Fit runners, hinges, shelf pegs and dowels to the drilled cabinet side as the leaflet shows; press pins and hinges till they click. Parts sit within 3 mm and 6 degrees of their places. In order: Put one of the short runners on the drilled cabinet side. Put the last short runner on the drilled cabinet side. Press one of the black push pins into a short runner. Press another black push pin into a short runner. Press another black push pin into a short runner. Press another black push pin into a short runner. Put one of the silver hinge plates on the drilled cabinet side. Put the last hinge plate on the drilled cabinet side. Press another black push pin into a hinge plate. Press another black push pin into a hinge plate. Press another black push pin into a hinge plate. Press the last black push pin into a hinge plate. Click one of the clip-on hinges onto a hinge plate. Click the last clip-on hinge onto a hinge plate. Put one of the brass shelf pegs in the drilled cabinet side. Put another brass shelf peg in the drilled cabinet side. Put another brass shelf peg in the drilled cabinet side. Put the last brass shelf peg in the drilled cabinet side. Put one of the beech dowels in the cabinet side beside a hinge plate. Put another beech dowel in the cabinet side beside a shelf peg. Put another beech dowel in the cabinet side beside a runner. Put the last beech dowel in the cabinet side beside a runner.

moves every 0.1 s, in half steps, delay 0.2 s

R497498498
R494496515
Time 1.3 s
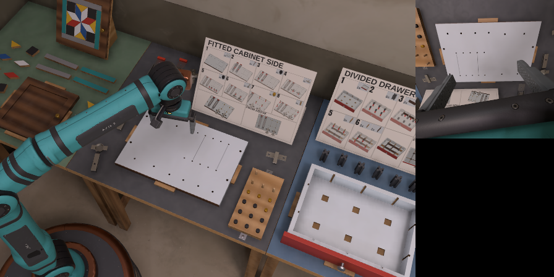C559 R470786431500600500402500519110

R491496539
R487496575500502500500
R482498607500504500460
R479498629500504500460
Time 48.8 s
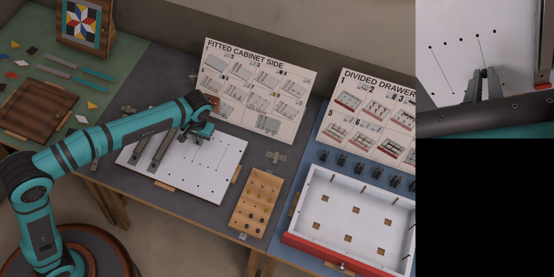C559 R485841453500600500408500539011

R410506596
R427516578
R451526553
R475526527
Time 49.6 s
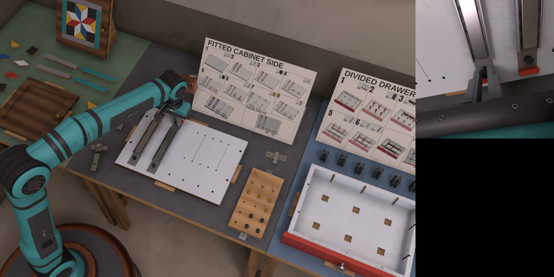C559 R466846475500600500408500539011

hold
R498500499
R499504497
R499510497
R498514496
R497516498
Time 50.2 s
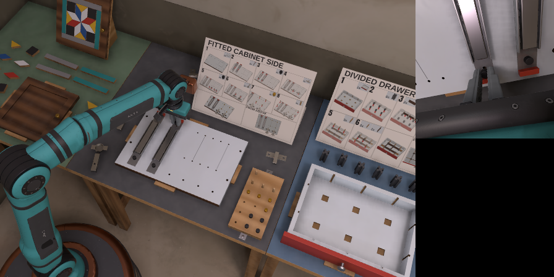C559 R465846475500600500408500539011

R498520499
R498522499
R498522499
R498520499
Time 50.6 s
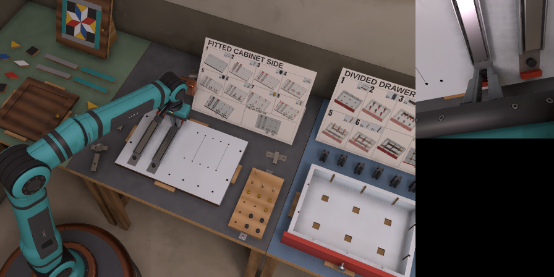C559 R465848475500600501408500539011

hold
R499502497
R498494496
R498492496
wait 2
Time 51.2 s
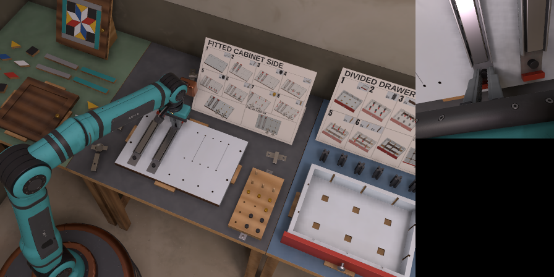C559 R465850475500600500408500539011

R498490496500500500511
hold
R498492499
hold
R499496502
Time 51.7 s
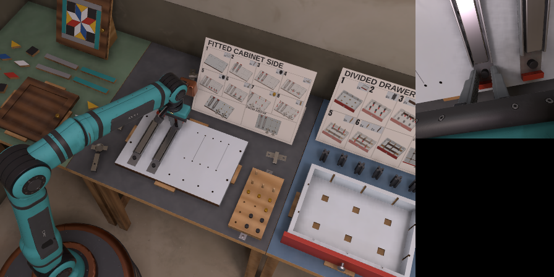C559 R465849475500600501408500539022

R496478507
R491462516498494499500
R487460527493470500500
R483472534485442503506
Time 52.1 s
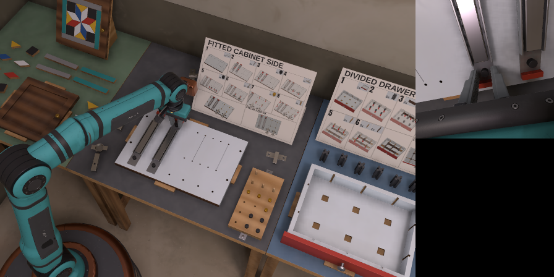C559 R465848475500600500408500539022

R485486538480422502500
R487492534478416501500
R488494532479414500500
R490494529479416497500
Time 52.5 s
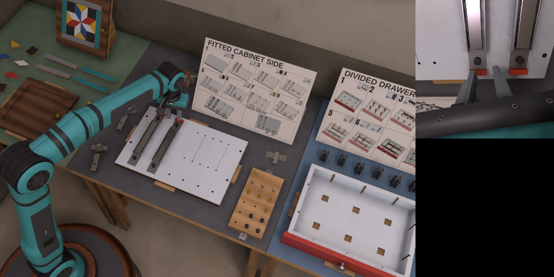C559 R463843480500600494401501514028

R494496531480414495500
R496496530480416491500
R500496532481414489500
R503496534483416486500
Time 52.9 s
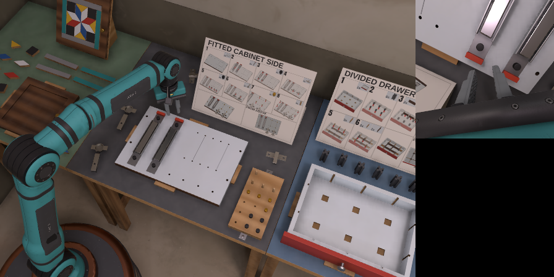C559 R462843486507598483406500465028

R507496536486414485500
R508494539489414482500
R508494542490414481500
R512494548493418480500
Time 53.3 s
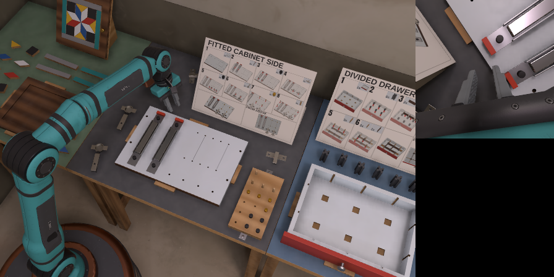C559 R463843492523595480435500424028

R514496564494428483500
R521494584497444485500
R529496606499466490500
R536496622
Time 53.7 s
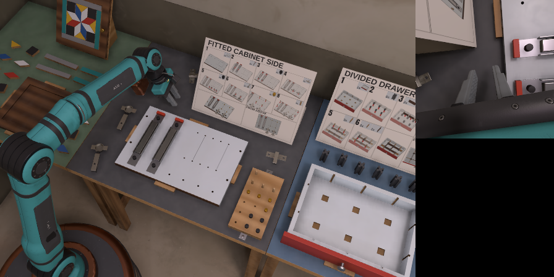C559 R465842500541591491478500402028

R544498629501494498500
R546500628
R545504618
R540510606
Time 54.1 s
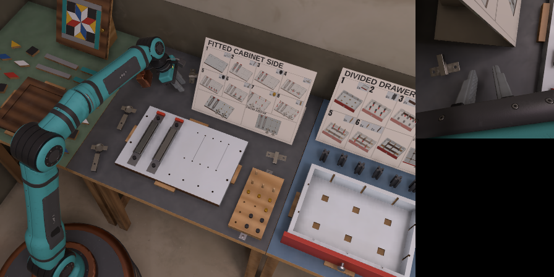C559 R471842519545589496493500400028

R530518577
R518522549
R507516520
R500506507
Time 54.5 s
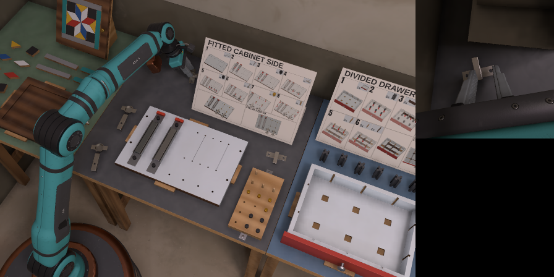C559 R479844538545589497493500400028

hold
hold
hold
R498512499
